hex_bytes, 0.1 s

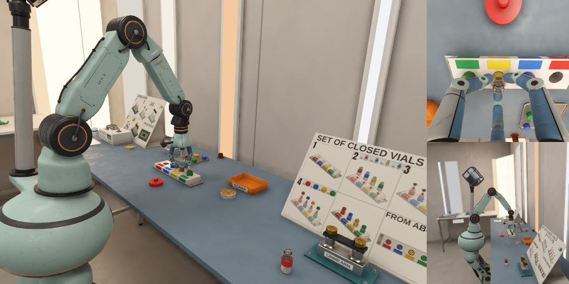R -130 438 1133, 0 100 0, -22 0 97, 22, tips 0 -18 146, 17 10 146, -17 9 146. Base. Camera 491, 0 28 96, 100 -2 0

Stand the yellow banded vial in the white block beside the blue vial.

800800800800800800CD48007E08038148118047E2811805800800800
